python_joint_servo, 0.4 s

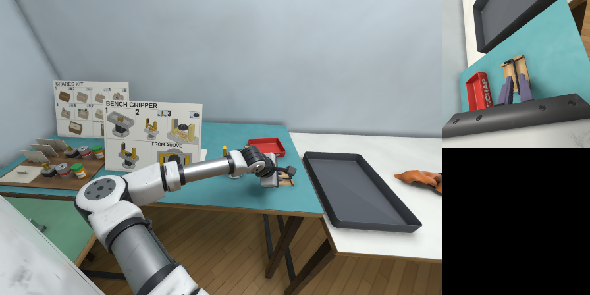R joints -83 93 92 124 101 43 29, 751 64 901, 61 -35 -71, -79 -36 -51, 14. Torso joints 584. Base. Camera 246 41 1389, 70 38 -61, 48 -88 0
arm.servo_j([-1.443, 1.618, 1.611, 2.164, 1.766, 0.749, 0.498])
arm.gripper.move(0.014)
torso.move(0.584)
base.move(0.000, 0.000, 0.000)

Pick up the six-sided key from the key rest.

arm.servo_j([-1.420, 1.582, 1.661, 2.111, 1.797, 0.722, 0.532])
